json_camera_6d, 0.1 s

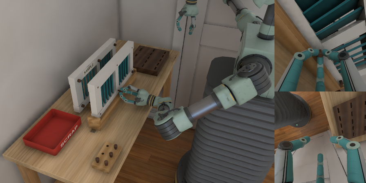R 286 -356 1411, -2 79 61, -31 -59 75, 62, tips 0 -39 147, 33 19 146, -34 20 147. L -79 1 1320, -93 -28 25, 6 -78 -63, 9, tips 0 13 145, 11 -6 146, -11 -6 146. Base. Camera 847, 2 -79 -61
{"right": {"position": [0.286, -0.356, 1.411], "rotation": [-0.951, 0.175, -0.255, -0.309, -0.585, 0.750], "gripper": 0.062, "thumb": [0.000, -0.039, 0.147], "index": [0.033, 0.019, 0.146], "middle": [-0.034, 0.020, 0.147]}, "left": {"position": [-0.079, 0.001, 1.320], "rotation": [-0.371, 0.566, -0.737, 0.062, -0.776, -0.628], "gripper": 0.009, "thumb": [0.000, 0.013, 0.145], "index": [0.011, -0.006, 0.146], "middle": [-0.011, -0.006, 0.146]}, "base": [0.000, 0.000, 0.000]}

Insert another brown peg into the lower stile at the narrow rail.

{"right": {"position": [0.286, -0.356, 1.411], "rotation": [-0.951, 0.176, -0.254, -0.309, -0.585, 0.750], "gripper": 0.062, "thumb": [0.000, -0.039, 0.147], "index": [0.033, 0.020, 0.146], "middle": [-0.034, 0.020, 0.147]}, "left": {"position": [-0.085, -0.001, 1.321], "rotation": [-0.371, 0.566, -0.736, 0.062, -0.776, -0.627], "gripper": 0.012, "thumb": [0.000, -0.006, 0.133], "index": [-0.015, 0.009, 0.126], "middle": [0.015, 0.010, 0.125]}, "base": [0.000, 0.000, 0.000]}
